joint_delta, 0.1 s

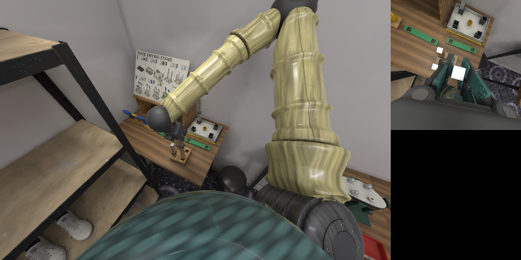R joints 125 33 55 140 83 83 147, 526 -137 259, 32 -34 -88, -72 -69 0, 19. Torso joints 707. Base. Head -25 48. Camera 122 -33 754, 61 -28 -74, -41 -91 0

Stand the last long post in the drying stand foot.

R527554497493511512438490 B500500500 E500500
